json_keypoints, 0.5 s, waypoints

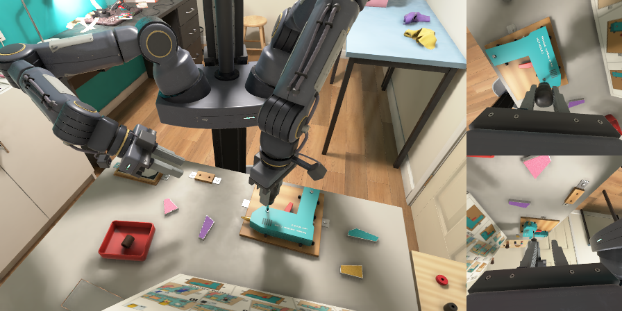R 412 -134 163, 0 78 -62, -100 0 0, 30. L 471 79 110, -2 -3 -100, 69 -72 1, 31. Base. Camera 850 -16 616, -72 2 -70, 6 100 -2
{"right": {"points": [412.2, -227.4, 238.1, 437.0, -133.6, 163.3, 387.4, -133.5, 163.4]}, "left": {"points": [472.8, 82.2, 230.1, 488.2, 60.6, 110.3, 453.1, 97.5, 110.0]}, "base": [0.0, 0.0, 0.000]}

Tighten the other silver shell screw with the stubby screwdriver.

{"right": {"points": [412.2, -227.7, 237.8, 436.9, -133.8, 163.1, 387.4, -133.8, 163.3]}, "left": {"points": [474.7, 76.9, 229.4, 466.8, 68.3, 109.5, 474.9, 86.6, 109.3]}, "base": [0.1, -0.1, 0.001]}
